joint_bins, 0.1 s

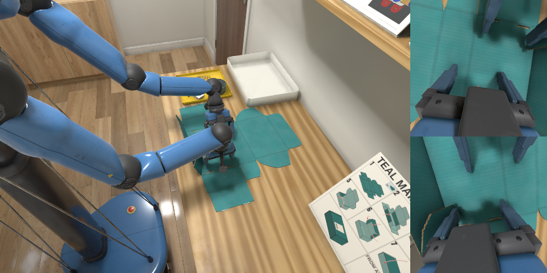R joints -14 17 74 15 -83 -77, 538 -41 32, 7 29 -96, 100 -1 7, 94. L joints -4 29 49 31 -77 -91, 587 64 20, 1 -50 -86, -100 -1 0, 94. Torso joints 748. Base. Camera 323 -628 867, 18 64 -75, 96 -28 -2

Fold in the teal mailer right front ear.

126 125 132 128 127 130 255 128 128 128 128 128 128 255 128 128 128 128
